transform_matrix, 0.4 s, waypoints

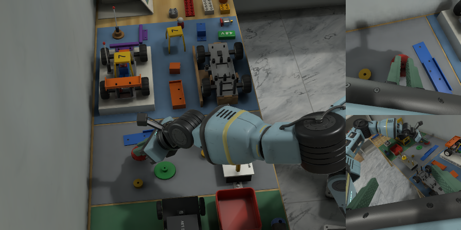R 409 -38 1157, 15 87 -48, 97 -22 -10, 110. L 688 421 834, 67 -15 -73, -23 -97 0, 12. Base. Camera 373 1171 1887, 18 -63 -75, -97 -23 -5
right matrix: 0.190 0.971 0.145 0.409 0.451 -0.218 0.866 -0.038 0.872 -0.099 -0.479 1.157; gripper: 0.110
left matrix: 0.707 -0.231 0.669 0.688 -0.171 -0.973 -0.155 0.421 0.686 -0.005 -0.727 0.834; gripper: 0.012
base: 0.000 0.000 0.000

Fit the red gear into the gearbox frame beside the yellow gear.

right matrix: 0.190 0.971 0.146 0.409 0.451 -0.219 0.865 -0.038 0.872 -0.098 -0.479 1.157
left matrix: 0.697 -0.297 0.653 0.553 -0.220 -0.955 -0.200 0.369 0.683 -0.004 -0.730 0.874; gripper: 0.000
